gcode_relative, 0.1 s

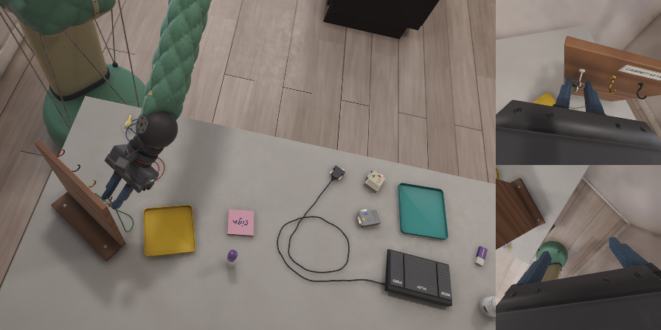R 637 -618 400, 0 0 -100, 0 -100 0, 110. L 836 -294 238, 9 -71 -69, -99 -13 0, 24. Camera 1226 -374 1151, -26 38 -89, 65 75 13

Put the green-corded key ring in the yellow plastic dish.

T1 G91 G1 X-0.4 Y-0.8 Z-0.1
T2 G91 G1 X-0.4 Y0.5 Z2.8 A4.2 B0.3 C0.0 S18.9
